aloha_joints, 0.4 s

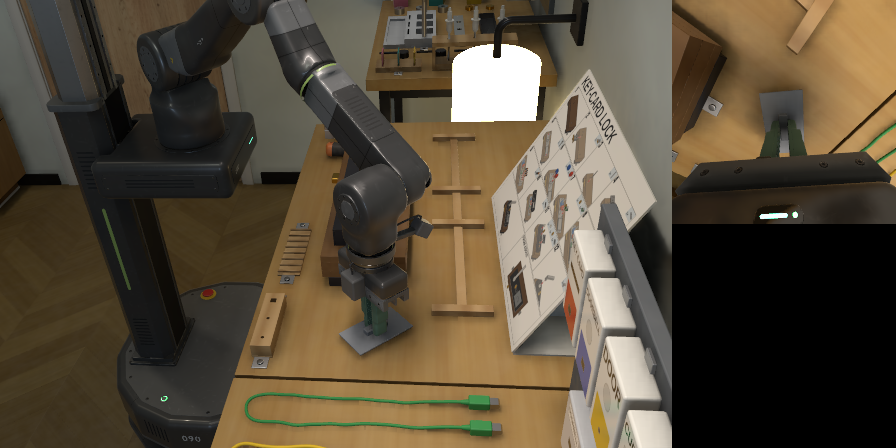R joints 44 69 51 0 60 -85, 498 -515 21, 0 0 -100, 65 -76 0, 11. Torso joints 486. Camera 584 -1263 721, -14 81 -56, 99 12 -8
[0.770, 1.201, 0.887, 0.004, 1.054, -1.483, 0.10, 0.486]

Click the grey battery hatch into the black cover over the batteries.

[0.747, 1.088, 0.982, 0.000, 1.071, -1.547, 0.00, 0.486]
